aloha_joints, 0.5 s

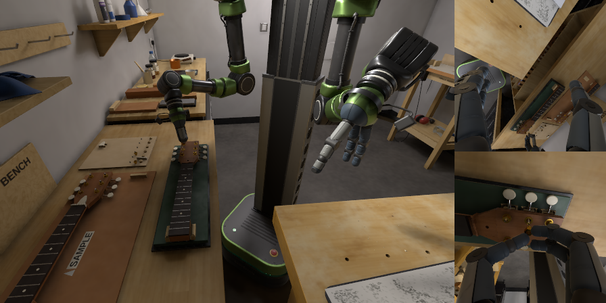R joints 21 -18 124 39 -96 115, 351 -248 83, -8 3 -100, -59 -80 2, 1, tips 0 -10 130, 12 10 131, -12 7 130. L joints 32 -3 141 40 -92 149, 441 323 273, 27 -9 -96, 91 -31 29, 126, tips 0 75 145, 12 -74 147, -12 -74 147. Torso joints 756. Base. Camera 880 360 557, -67 -49 -56, -58 81 -2
[0.554, -0.059, 2.455, 0.703, -1.611, 2.593, 1.00, 0.000, 0.075, 0.145, 0.012, -0.074, 0.147, -0.012, -0.074, 0.147, 0.360, -0.307, 2.156, 0.676, -1.678, 2.013, 0.01, 0.000, -0.010, 0.130, 0.012, 0.010, 0.131, -0.012, 0.007, 0.130, 0.756, 0.000, 0.000, 0.000]

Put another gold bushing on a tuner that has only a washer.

[0.554, -0.059, 2.456, 0.703, -1.611, 2.593, 1.00, 0.000, 0.075, 0.145, 0.012, -0.074, 0.147, -0.012, -0.074, 0.147, 0.363, -0.308, 2.143, 0.678, -1.668, 2.003, 0.00, 0.000, -0.007, 0.128, 0.012, 0.006, 0.129, -0.012, 0.007, 0.129, 0.756, 0.000, 0.000, 0.000]
